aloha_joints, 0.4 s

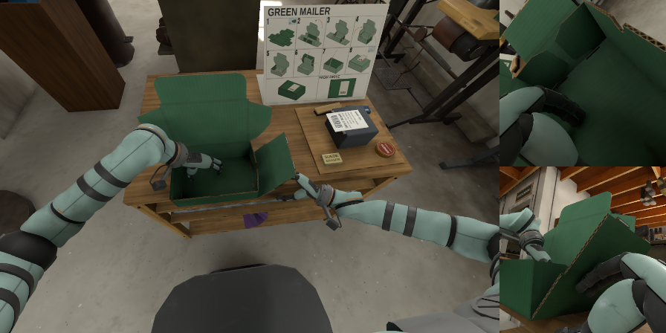R joints 23 65 -55 108 21 37 41, 398 -135 26, 9 89 -45, 72 25 64, 48, tips 13 10 105, 17 68 106, 3 74 105. L joints 46 37 -37 105 89 -84 -4, 471 68 15, 1 1 -100, -17 99 1, 67, tips 13 1 104, 17 -80 105, 3 -79 105. Torso joints 144. Base. Head -8 46. Camera 199 -11 535, 48 -10 -87, -13 -99 4
[0.801, 0.653, -0.643, 1.837, 1.556, -1.458, -0.069, 0.84, 0.013, 0.001, 0.104, 0.017, -0.080, 0.105, 0.003, -0.079, 0.105, 0.397, 1.133, -0.959, 1.888, 0.366, 0.651, 0.717, 0.60, 0.013, 0.010, 0.105, 0.017, 0.068, 0.106, 0.003, 0.074, 0.105, 0.144, 0.000, 0.000, 0.000, -0.139, 0.802]

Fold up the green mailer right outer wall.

[0.814, 0.642, -0.667, 1.809, 1.548, -1.476, -0.057, 0.95, 0.013, 0.001, 0.104, 0.017, -0.080, 0.105, 0.002, -0.096, 0.105, 0.588, 1.212, -1.043, 1.931, 0.254, 0.521, 0.766, 0.79, 0.013, 0.002, 0.105, 0.018, 0.083, 0.104, 0.003, 0.077, 0.105, 0.143, 0.000, 0.000, 0.000, -0.136, 0.801]
